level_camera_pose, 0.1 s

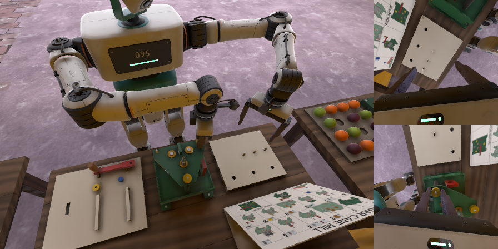R 61 554 325, 0 100 0, -3 0 -100, 32. L 300 571 390, 0 100 0, -79 0 61, 128. Base. Camera 760, 1 81 59, 100 -2 0
R515639331500600500497500400032 L575643348500600500421500561128 B500500500

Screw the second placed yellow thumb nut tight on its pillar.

R515638331500600500497500400000
